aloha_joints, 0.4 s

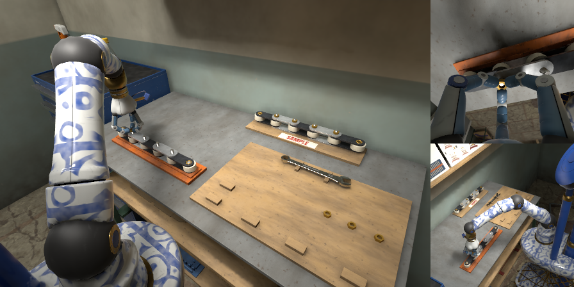R joints -44 41 10 73 -7 66 -169, 422 426 65, 1 0 -100, -72 -69 -1, 12, tips 0 -15 132, 12 6 132, -12 7 132. Torso joints 473. Base. Camera 29 -342 542, 61 54 -58, 63 -78 -7
[-0.769, 0.717, 0.169, 1.280, -0.130, 1.150, -2.953, 0.08, 0.000, -0.015, 0.132, 0.012, 0.006, 0.132, -0.012, 0.007, 0.132, 0.473, 0.000, 0.000, 0.000]

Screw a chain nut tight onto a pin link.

[-0.769, 0.720, 0.169, 1.285, -0.131, 1.141, -2.952, 0.00, 0.000, -0.009, 0.129, 0.005, 0.002, 0.127, -0.005, 0.002, 0.127, 0.473, 0.000, 0.000, 0.000]
